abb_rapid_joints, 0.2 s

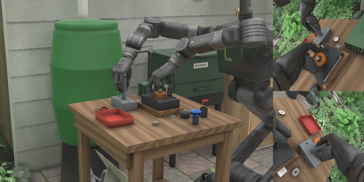R joints 110 31 -104 80 82 -49 30, 652 -113 87, 0 0 -100, 91 42 0, 14, tips 15 32 124, 23 62 125, 6 61 125, -11 43 56, -22 41 51. L joints 118 23 -111 104 67 -54 68, 532 -1 81, 0 1 -100, -91 42 0, 63, tips 15 -8 125, 24 -86 126, 7 -85 125, -10 -40 66, -22 -39 60. Torso joints 182. Base. Camera 1424 1340 519, -48 -84 -26, -87 50 1
T_ROB_R: MoveAbsJ [109.7,31.4,-104.3,80.4,82.5,-49.3,29.7], vmax, fine, tool0;
T_ROB_R: g_MoveTo 13.8;
T_ROB_R: Set_thumb [15.1,32.5,124.1];
T_ROB_R: Set_index [23.2,61.5,125.1];
T_ROB_R: Set_middle [6.2,61.1,124.6];
T_ROB_R: Set_ring [-10.5,43.0,56.2];
T_ROB_R: Set_little [-22.0,41.4,50.7];
T_ROB_L: MoveAbsJ [117.7,22.8,-111.3,104.4,67.3,-53.8,68.4], vmax, fine, tool0;
T_ROB_L: g_MoveTo 62.7;
T_ROB_L: Set_thumb [14.9,-7.9,124.7];
T_ROB_L: Set_index [23.7,-85.6,125.6];
T_ROB_L: Set_middle [6.6,-85.5,125.4];
T_ROB_L: Set_ring [-9.8,-40.3,66.2];
T_ROB_L: Set_little [-21.5,-39.2,60.1];
Set_torso [181.8];
Set_base [0.0,0.0,0.0];

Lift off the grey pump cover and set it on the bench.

T_ROB_R: MoveAbsJ [109.7,31.4,-104.3,80.3,82.5,-49.4,29.7], vmax, fine, tool0;
T_ROB_R: g_MoveTo 0.0;
T_ROB_R: Set_thumb [16.1,46.5,120.0];
T_ROB_R: Set_index [22.2,53.5,123.1];
T_ROB_R: Set_middle [6.2,55.1,122.6];
T_ROB_R: Set_ring [-10.7,43.2,56.1];
T_ROB_R: Set_little [-21.6,41.4,50.6];
T_ROB_L: MoveAbsJ [117.7,22.8,-111.3,104.4,67.3,-53.9,68.4], vmax, fine, tool0;
T_ROB_L: g_MoveTo 59.7;
T_ROB_L: Set_thumb [14.9,-9.9,124.7];
T_ROB_L: Set_index [23.7,-83.6,125.6];
T_ROB_L: Set_middle [6.6,-82.5,125.4];
T_ROB_L: Set_ring [-9.8,-40.3,66.3];
T_ROB_L: Set_little [-21.2,-38.7,59.8];
Set_base [-0.1,0.0,0.0];
